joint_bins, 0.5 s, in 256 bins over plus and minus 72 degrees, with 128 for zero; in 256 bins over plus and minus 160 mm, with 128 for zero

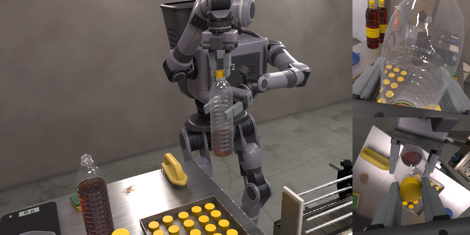R joints 144 -12 144 51 29 102 -154, 500 -284 402, -1 0 -100, 71 70 -1, 31. L joints 83 -14 -77 60 -113 19 9, 505 -300 279, 34 -92 -18, -94 -35 0, 74. Torso joints 375. Camera 1378 -773 692, -86 33 -39, 38 92 -7

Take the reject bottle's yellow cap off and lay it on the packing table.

127 126 124 128 131 129 143 124 128 128 128 128 128 128 128 190 128
